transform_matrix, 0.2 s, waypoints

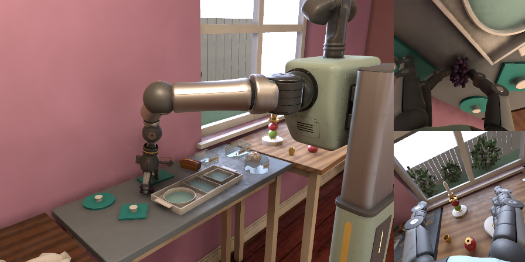R 318 -519 275, 100 -3 -7, -5 -95 -30, 126, tips 0 -75 145, 23 74 147, 0 74 147, -23 74 147. L 547 424 28, 9 10 -99, -74 67 0, 31, tips 0 26 145, 23 -90 139, 0 -23 146, -23 -88 140. Base. Camera -482 1011 631, 74 -61 -30, -64 -77 -1
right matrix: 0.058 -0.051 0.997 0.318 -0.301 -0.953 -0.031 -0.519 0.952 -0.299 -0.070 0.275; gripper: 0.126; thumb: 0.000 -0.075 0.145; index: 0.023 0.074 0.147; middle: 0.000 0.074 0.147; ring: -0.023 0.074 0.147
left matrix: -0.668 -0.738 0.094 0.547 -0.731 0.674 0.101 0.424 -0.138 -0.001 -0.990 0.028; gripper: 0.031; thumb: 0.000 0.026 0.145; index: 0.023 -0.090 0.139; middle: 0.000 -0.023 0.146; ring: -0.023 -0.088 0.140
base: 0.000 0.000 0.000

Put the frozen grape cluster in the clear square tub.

right matrix: 0.057 -0.051 0.997 0.317 -0.301 -0.953 -0.031 -0.520 0.952 -0.299 -0.070 0.275
left matrix: -0.668 -0.738 0.094 0.550 -0.731 0.675 0.102 0.410 -0.139 -0.001 -0.990 0.059; gripper: 0.017; thumb: 0.000 0.017 0.143; index: 0.023 -0.089 0.140; middle: 0.000 -0.011 0.143; ring: -0.023 -0.089 0.140
